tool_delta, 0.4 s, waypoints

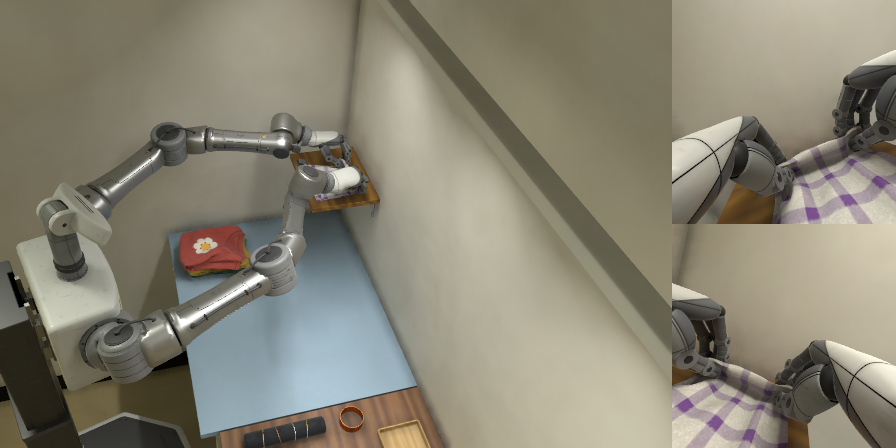R 152 1272 1540, 31 84 45, 86 -45 23, 0, tips 18 47 132, 28 60 135, 6 62 136, -11 54 131. L 118 1271 1650, 50 86 -10, -84 45 -29, 0, tips 18 -48 133, 18 -63 136, 6 -58 134, -11 -54 132. Base. Camera 2435, 5 68 73, 100 -7 0

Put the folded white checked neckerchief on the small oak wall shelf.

R498506508500501499500t503526487i494482492m500489495r500500500 L497496508500499499500t503473486i503523490m500507497r500500500 B500500500
